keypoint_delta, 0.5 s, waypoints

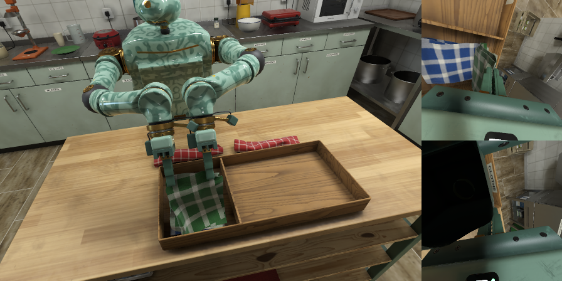R -131 443 382, 10 85 -52, 15 -53 -84, 4. L -29 444 401, 8 85 -52, 15 -52 -84, 3. Base. Camera 606, -4 63 77, 100 6 0

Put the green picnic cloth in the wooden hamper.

R487576567494513527496513516 L488576567496517526497509520 B500500500
